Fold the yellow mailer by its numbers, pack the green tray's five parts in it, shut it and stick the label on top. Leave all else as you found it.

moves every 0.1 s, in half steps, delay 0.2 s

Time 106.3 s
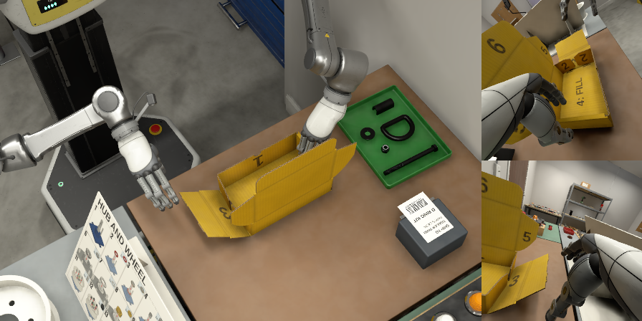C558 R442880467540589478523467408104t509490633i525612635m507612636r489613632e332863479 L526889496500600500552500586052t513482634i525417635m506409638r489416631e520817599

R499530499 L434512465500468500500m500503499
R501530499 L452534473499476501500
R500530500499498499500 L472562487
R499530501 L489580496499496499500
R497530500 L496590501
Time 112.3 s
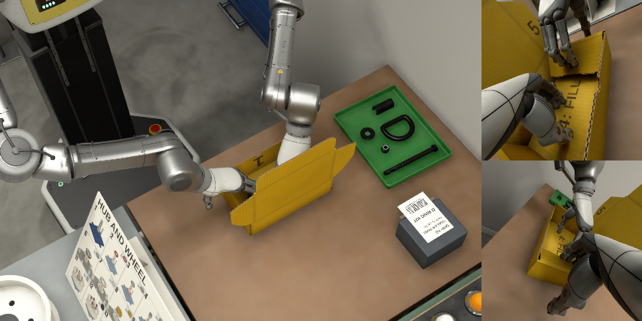C558 R476903471501600500595499531088t510499634i525602635m507604635r489603631e369827456 L512912487500600499529500596048t513481634i525416635m507417635r489416631e512834593

R500516497500496500500t500507501i500495501m500497501
R500514497t500504500i500496500m500497500r500498500
R500512497500498503500t499503500
R500512497500498503500t499502500i500497500m500498500
R502510496t499503499i500496500m500497500r500498500
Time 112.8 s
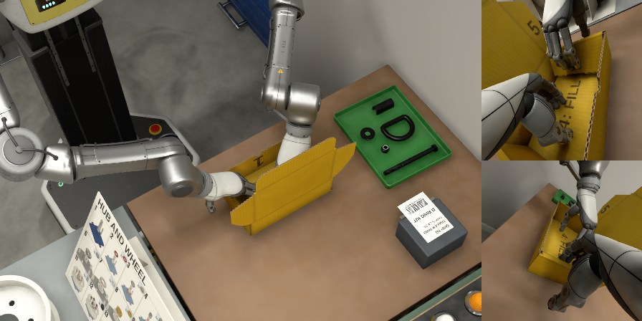C558 R476906470500600500594500534077t511506635i525597635m507602635r489602631e370827457 L512912487500600500529500596048t513481634i525416635m507417635r489416631e512834593

R502510496500498500500t499503499
R500510497500496500500t499503499i500496500m500497500
R500510497t500504500i500494500m500496500r500498500
R500510497499498501500t500504500m500495500
R502510496499498501500t500505500i499494500m500495500
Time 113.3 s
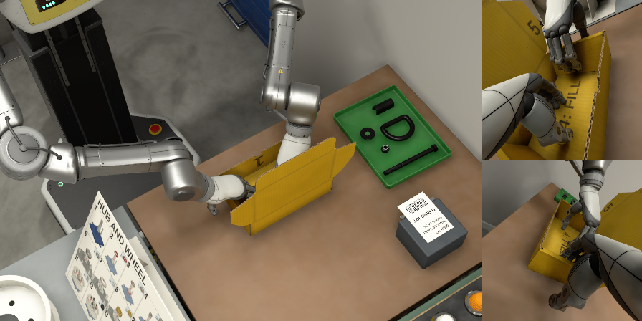C558 R477909469501600500593499537070t512510634i525594635m507598635r489600631e372828458 L512912487500600499529500596048t513481634i525416635m507417635r489416631e512834593

R502508496t500504500i499494500m500495500r500498500
R500506497500498500500t500504500i499494500m500496500
Rt500504500i500494500m500496500
Rt500505499i500494500m500496500r500498500
Rt500506499i500493500m500495500
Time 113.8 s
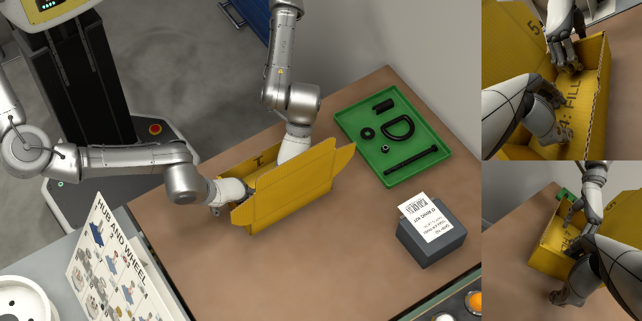C558 R477911468500600500592500538057t513517634i525587635m507591635r489597631e373828459 L512912487500600499529500596048t513481634i525416635m507417635r489416631e512834593

Rt500499500i500501500m499500500r499498500
R500500497t500500501i500501500m500501500r499495500
R503500495t500502501r500494500
R507500493500498500500r500494500
R509502492t501504500r500495500
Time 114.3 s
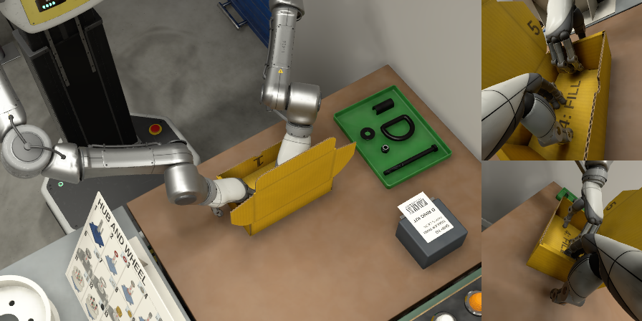C558 R478911468500600500592500538053t514520634i525588635m507591635r488592631e374828460 L512912487500600499529500596048t513481634i525416635m507417635r489416631e512834594

R509502492t501504500r500500501
R509502492t501504500 L498512507
R507500493t501504500r500501500 L498496510t500502500i500499500m500498500r500499500
R506500492500498500500t501504500 L499472514t499504500i500498500m500497500r500497500
Rt501504500 L496440517t499505500i500497500m500496500r500496500
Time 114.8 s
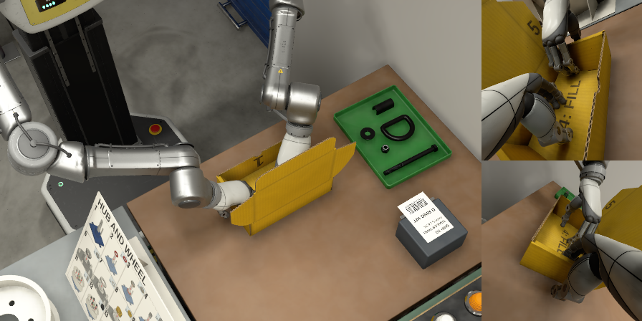C558 R481911466500600500592500539047t515526635i525588635m507591635r489591632e377828461 L512912488500600500529500596048t513481634i525416635m507417635r489416631e512834594

L489416518
Rt501503500 L484408522
Rt501503500 L484408522
R499498501t500499500 L486406520e524448519
R499496501t501515495i499490499m500495499r500498500 L487412519
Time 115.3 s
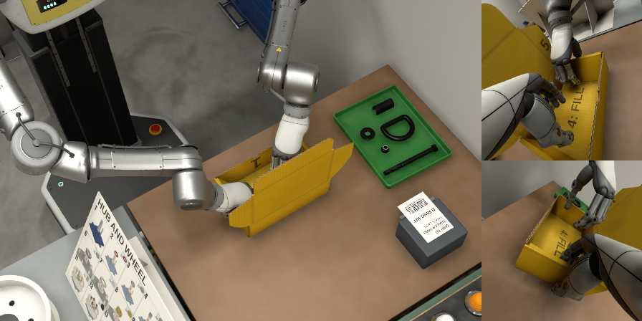C558 R481911465500600500592500540043t515530635i525588635m507591635r489591631e378827461 L510893492501600499529501596056t513485634i525413635m507413635r489412631e517825602

Rt503531488i498481497m499490499r500495500 L492442512
Rt505541480i498475495m499487498r500493500
R497496500t502529485i499478495r500493500
R497496500t502529485i498475493m500488497r500493499
Rt502529485i498475493r500493499
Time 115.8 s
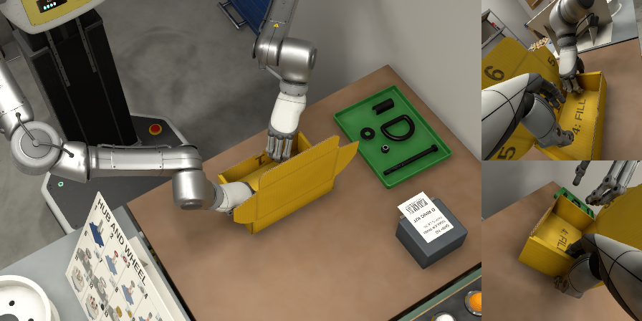C558 R481911465501600500592499540023t518543631i525580635m506584634r489586631e378827461 L509881495500600500529500596056t513485634i525413635m507413635r489412631e520818606

Rt501529486m500490498r500494499 L496498501
R497498503t501526486i499479494r500495500
Rt500523488m500494499r500496500
Rt499523488i498481494m500493498r500495500
Rt499524487
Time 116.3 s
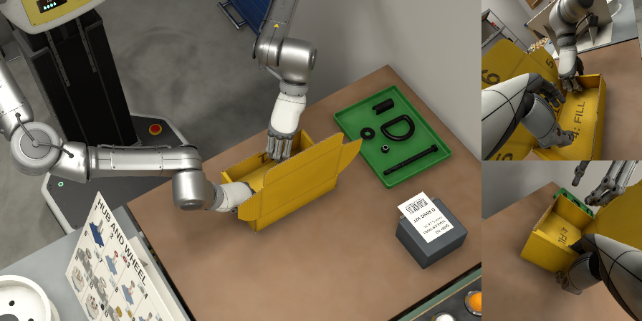C558 R481911465501600500592499540005t519551629i525570633m506574633r489577631e378827461 L509881495500600500529500596056t513485634i525413635m507413635r489412631e520818606

Rt499525487i498481494m500493498r500495499
Rt499525486r500495499
Rt498525486i499480493m500493498
Rt498526486m500492498r500495499
Rt498526486
R494496502t497526486e507492499
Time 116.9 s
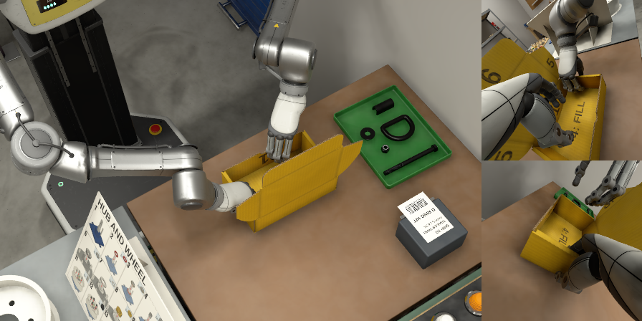C558 R481911465500600500592500540004t519551630i525570634m507573633r489575631e378827461 L509881495500600500529500596056t513485634i525413635m507413635r489412631e520818606

Rt497526485r500495499e504492499 L496498501
R494496502t497526485i497479492m500492497
R494498502t496526486i497479493
Rt496526486r500494498
Rt496526486i498479492
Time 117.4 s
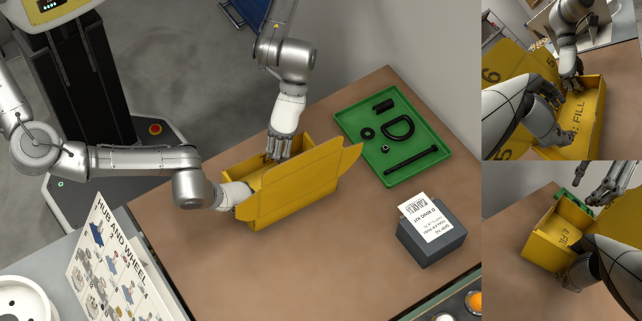C558 R481910466500600500592500540004t519551631i525570634m507573634r489574631e378826460 L509881495500600500529500596056t513485634i525413635m507413635r489412631e520818606

R497500503t495527485i498479492m499492497
R497504503t495527485
R497504503t497515493i499488497m500495499r500497499
Rt500502500i500499500m501500500r500499500
Rt500499500i500501500m501501500r500501500
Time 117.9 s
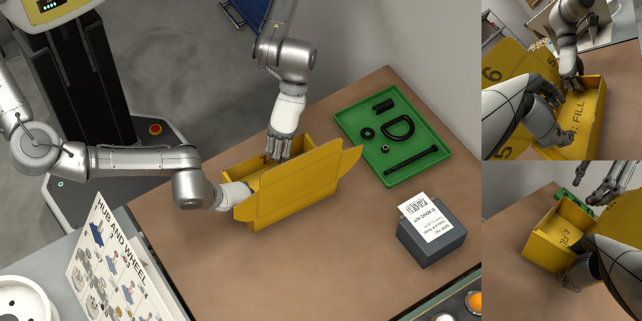C558 R481911466500600500592500540004t519551631i525570634m506572634r489574630e378827461 L509881495500600500529500596056t513485634i525413635m507413635r489412631e520818606

hold
Rt500500499i500501499m500501499r500502500
Ri500501500m500501500
Rt499497500i500504500m500504500r500505500
Rt497483501i500510500m500509501r500508500
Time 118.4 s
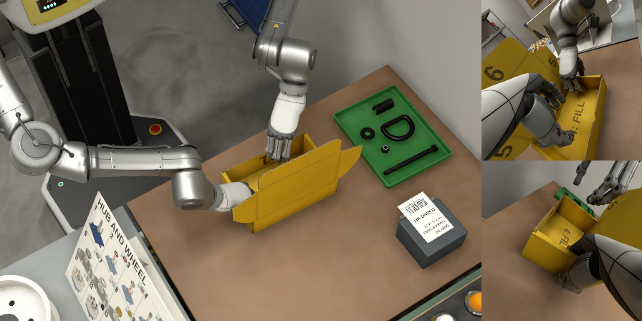C558 R481911466500600500592500540009t518548632i525572634m507574634r489575631e378827461 L509881495500600500529500596056t513485634i525413635m507413635r489412631e520818606

Rt496475502i500510501m499510501r500509500
Rt497480502i500506501r500505501
Rm499502500r500501501
Ri500498500m500499501r500498500
hold
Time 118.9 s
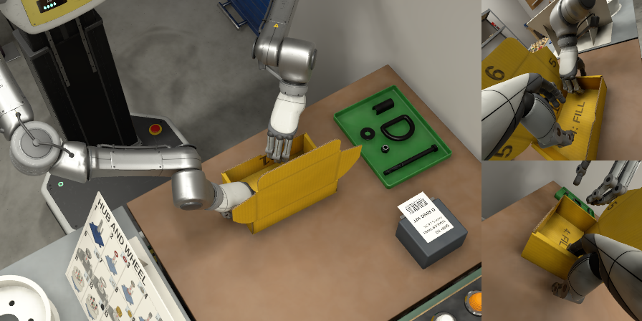C558 R481911466500600500592500540043t514525634i525583636m506585635r489585631e378827461 L509881495500600500529500596056t513485634i525413635m507413635r489412631e520818606

Ri500497500m500498500r500498500
Ri500497500m500497500r500497500
Rm500497500r500497500
R499480501t500497500i500502500m500499500r500499500
R501446504r500501500
R504416507i500502500
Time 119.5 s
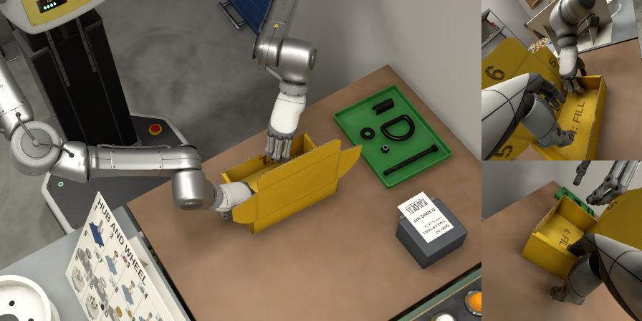C558 R481911466500600500592500540040t514523634i525579636m506581635r489580631e378826460 L509881495500600500529500596056t513485634i525413635m507413635r489412631e520818606

R505406509500502500500
R498422507501508501500
R486450505501520501500
R473476503500528500500
R470488500500532500500e464510489
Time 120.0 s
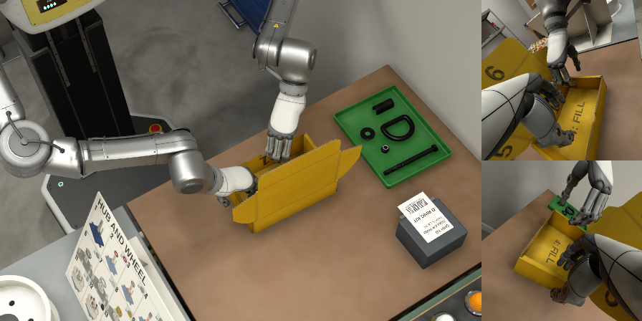C558 R482893467500600500593500536045t514520634i525581636m506581635r489582631e373817454 L509881495500600500529500596056t513485634i525413635m507413635r489412631e520818606

R474500501500526500500e475516496
R486518502500514500500e491520505
R491528502e499520508
R497522503
R499514501
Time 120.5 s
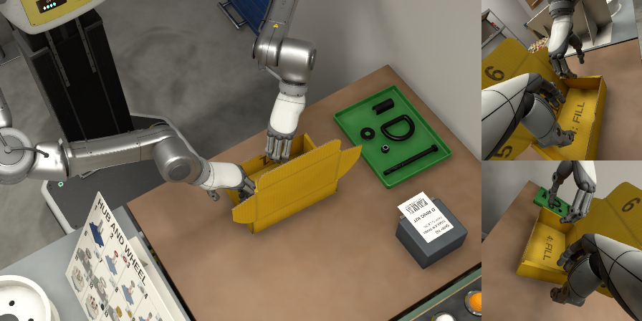C558 R477893467499600500599501517045t514520634i525581636m506581635r489582631e367821453 L509881495500600500529500596056t513485634i525413635m507413635r489412631e520818606

R496516501
R494518500m500502502
Rm500503503
hold
Rm500504504
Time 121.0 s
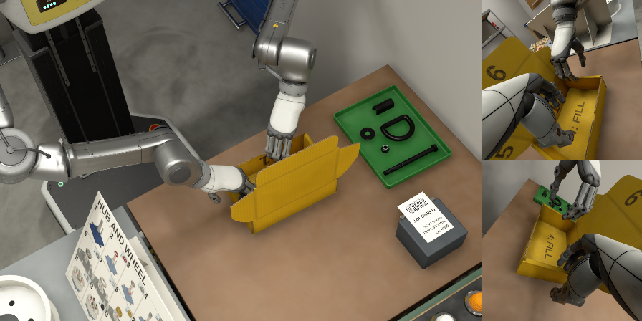C558 R478895467501600499599499517044t514520634i525581636m506579633r489582631e367823453 L509881495500600500529500596056t513485634i525413635m507413635r489412631e520818606

Rm500505504
Rm500506504
Rm500507504
Rm500507505 Lt500501500i500499500
Rm500508505 Lt499505501i498494501m499509497r500504499
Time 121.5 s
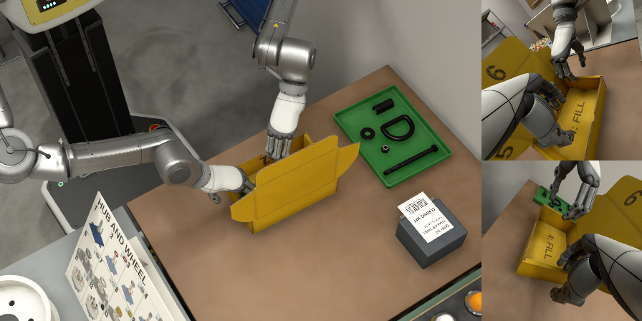C558 R478895467501600499599499517043t514520634i525581636m507579633r489582631e367823453 L509881495500600500529500596056t513485634i525413635m507413635r489412631e520818606

Lt498513502i496485502m499524484r499520491
Rm500509504 Lt497519500i494480500m499535464r499542468
Rm500509504 Lt497518498i493483497m501529452r500538450
Rm500510504 Lt498512498m501515468r501521457
Lm501504484
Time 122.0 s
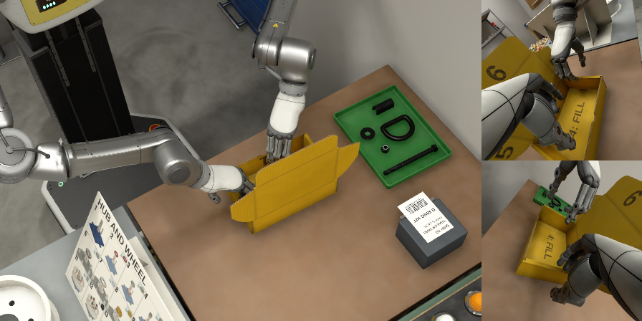C558 R478894467502600499599498517044t514520634i525581636m507579635r489582631e367823453 L509881495500600500529500596066t510502635i520394636m505445607r488447609e520818606

Rm499510505 Lm500500494r501501493
Rm499511505 Lr500499495
R492510499 L499498501500498500500m500500498r500499495
R486474499501502504500 L498494515493490501500
R480430499m500511503 L495490528484480500500
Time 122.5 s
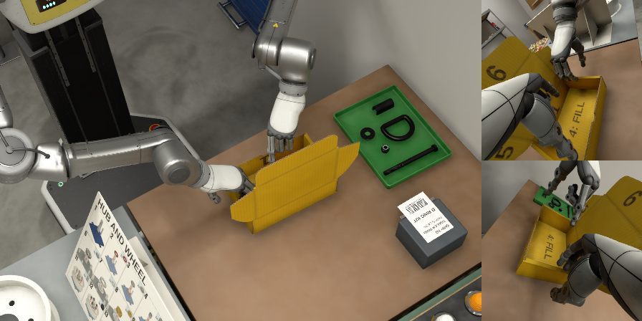C558 R477894467502600499598498517044t514520634i525581636m506580635r489582631e367823453 L508881495500600500529500596074t509510633i516388634m506453580r489457573e520818606

R464398502501504501500m500502499 L492488539479476500500
R445390504501506501500m501493497 L490484543476476500500
R430396503501508501500m500492497e443442465 L490484543477476501500
R431398500501508501500m500494498e442438468 L489486539477474501500
R435402499501508501500e445440474 L491490535479474500500
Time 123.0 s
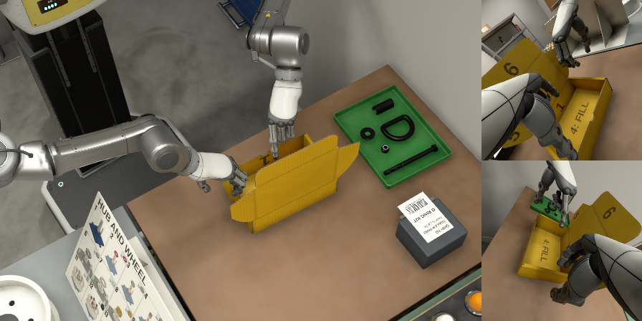C558 R469875467501600500599499513047t514520634i525581636m506585637r489582631e356812445 L508878502501599485512515598074t509510633i516388634m506453580r489457571e515824624

R435400499501506501500e445436477 L492492536479474500500
R433400500501506501500 L493490538479476500500
R433398500500508500500 L492490539477476501500
R433398500500508500500 L492488539476474500500
R436404500501506501500 L492490536479476500500
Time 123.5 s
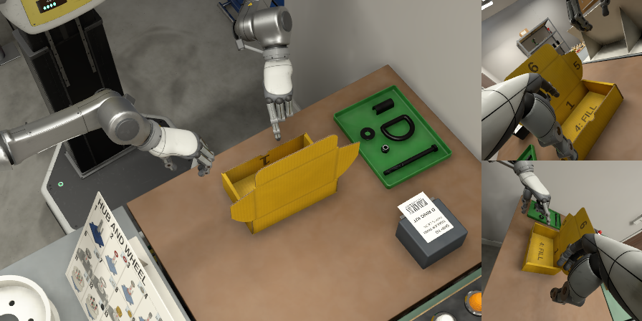C558 R453850466501600500600499506045t514520634i525581636m506581636r489582631e340797439 L507875511506594467491533594074t509510633i516388634m506453580r489457571e501839641

R457438500501504501500 L494494524486484499500
L498498510
hold
hold
R497498503
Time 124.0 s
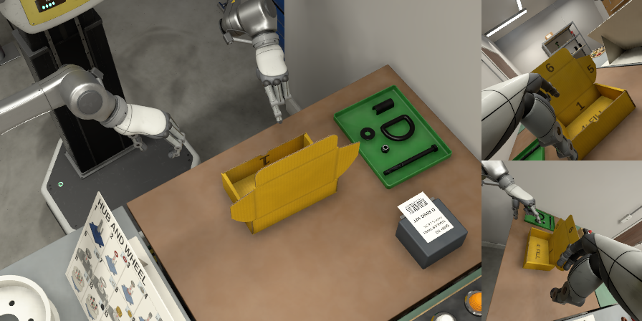C558 R443835466501600500600499502045t514520634i525581636m506581636r489582631e333788438 L506873516511589457478545587074t509510633i516388634m506453580r489457571e488849647

hold
hold
L496498504
hold
hold
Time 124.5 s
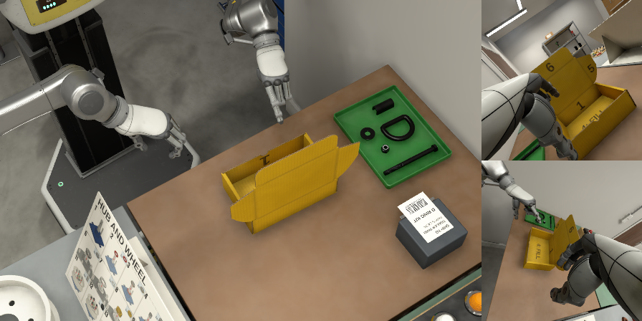C558 R443835466501600500600499502045t514520634i525581636m506581636r489582631e332788438 L506873516511589457478545587074t509510633i516388634m506453580r489457571e488849647

hold
hold
B503501502
B512503510
B525506521
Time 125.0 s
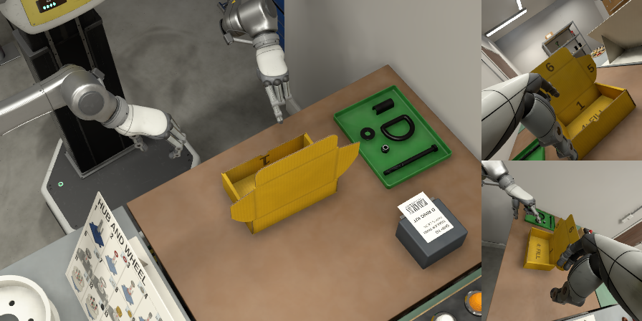C558 R443835466501600500600499502045t514520634i525581636m506581636r489582631e333788438 L506873517511589457478545587074t509510633i516388634m506453580r489457571e488849647

L505502496 B536509530
L508504494501500502500 B543511535
B543511536
L498498504 B537509531
B526507522
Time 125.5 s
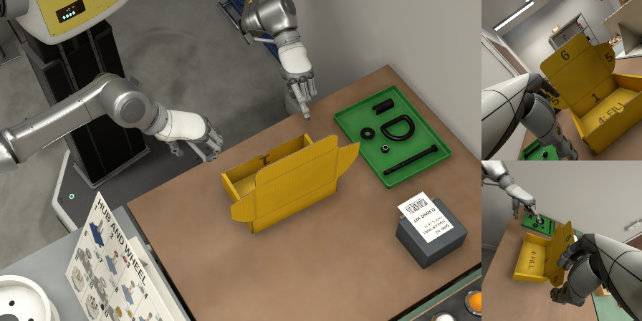C558 R470835461500600500599500512045t514520634i525581636m506581636r489582631e362788424 L527874518515590459469544584074t509510633i516388634m506453580r489457571e496849647

B512503510
hold
hold
R496498498500500500500
hold
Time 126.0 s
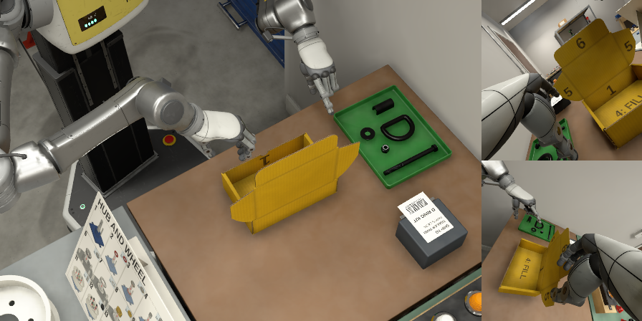C558 R478834462501600500599499516045t514520634i525581636m506581636r489582631e373788419 L533873521517589459466545583074t509510633i516388634m506453580r489457571e498849648

hold
hold
hold
hold
R494498502
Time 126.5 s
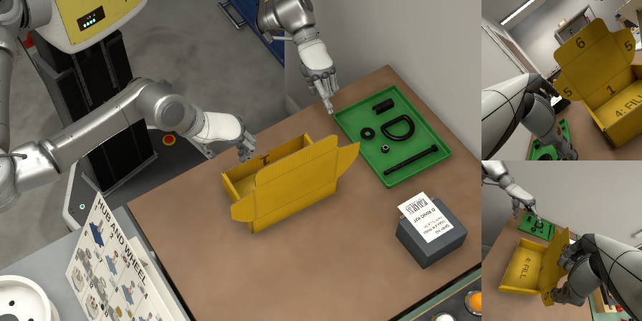C558 R479835461500600500599500516045t514520634i525581636m506581636r489582631e374788419 L534874521517590459466544583074t509510633i516388634m506453580r489457571e498849648

hold
Ri500501500
Rt499495501i500507501m500503500r500496499
Rt497484502i500517502m500513501r499478489
R497496502t496475500i501526500m501523501r500463467
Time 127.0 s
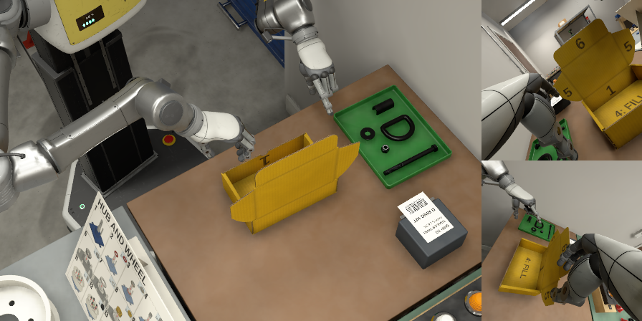C558 R479835461500600500599500516047t513519634i525583636m506582636r489581631e374788419 L534874521517590459466544583074t509510633i516388634m506453580r489457571e498849648

Rt496476498i501523498m501526500r500468449
Rm500518498r502485457
Rr501498478
Rm500503499r501499493
Rr500501496
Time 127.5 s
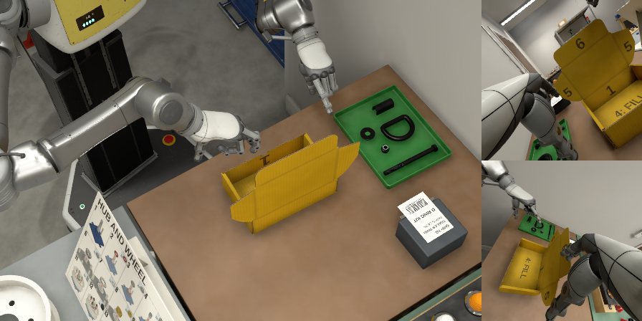C558 R479835462500600500599500516104t509490633i526612635m507612635r489542576e374788419 L534873521517590459466544583074t509510633i516388634m506453580r489457571e498849648

hold
hold
hold
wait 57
L529522500511496505500t501494501i500509502
L561548498524492511500t501491501i500513502
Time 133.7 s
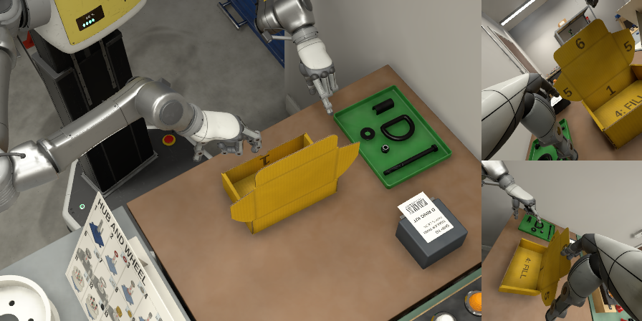C558 R479835462500600500599500516104t509490633i526612635m507613635r489543572e374788419 L534873521517590459466544583074t509510633i516388634m506453580r489457571e498849648

L582562497529490515500t502489500i500514501
L582562497530488514500t502489500i500511498
L580560498530488514500t502490498i500510494
L575558498529488512500t502490495i500510491
L578558499529488512500t502490492i500510490
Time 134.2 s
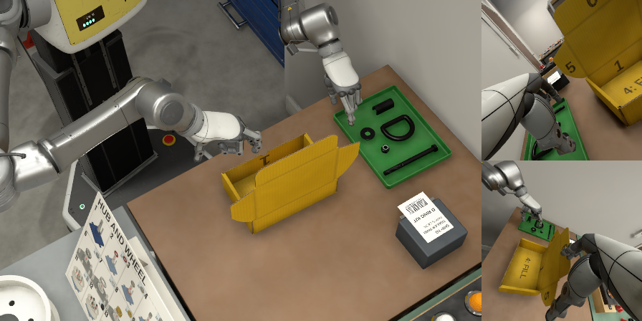C558 R479835462500600500599500516104t509490633i526612635m507613635r489543572e374788419 L552889521508598482455520587048t511494633i516408633m506453580r489457571e513841638

L573556498527490511500t503490490i500504495
L547534498517494508500t501496495i500503497
Lt501497496i500501499
Lt500499501i500501500
L495496503t500496502i501505499m500500499r500500499
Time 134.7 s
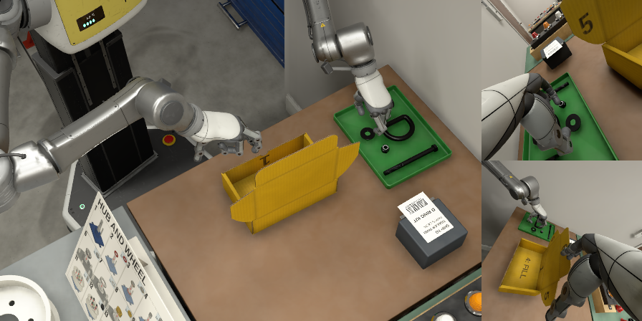C558 R479835461500600500599500516104t509490633i526612635m507613635r489543572e374788419 L567901522499600500448500586031t514483623i516418623m506453580r489457571e521838626

L498500501500502500500t500501501i500499500m501500500r500500501
L500514500500514500500t499500500i500501500r500500501
L500526500500526500500t500500498i499497501m500500501
L501534502500526500500i500499500
L501536502499518498500
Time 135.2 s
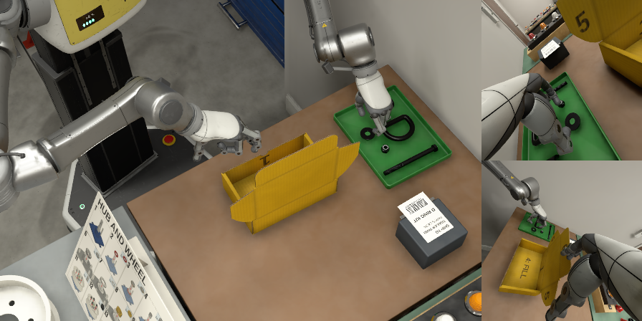C558 R479835462500600500599500516104t509490633i526612635m507613635r489543572e374788419 L566903522499600500456500590029t514481624i516419624m507453580r489457572e523836625

L497540502
L496538501
L497524502
hold
hold
